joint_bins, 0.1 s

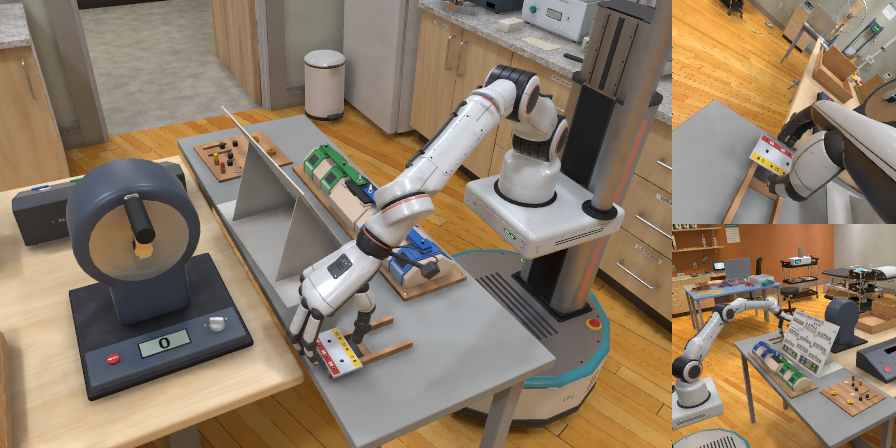R joints -29 48 55 -36 53 25, 802 364 37, -1 0 -100, 100 3 -1, 64, tips 21 23 176, 34 109 178, 9 109 178, -14 57 94, -31 55 85. Torso joints 321. Base. Camera 1107 1013 825, -34 -73 -59, -91 41 2

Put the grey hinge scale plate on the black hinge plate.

128 129 128 128 127 129 120 128 128 128 128 128 128 128 128 128 128 128 128 128 128 128 128 128 128 128
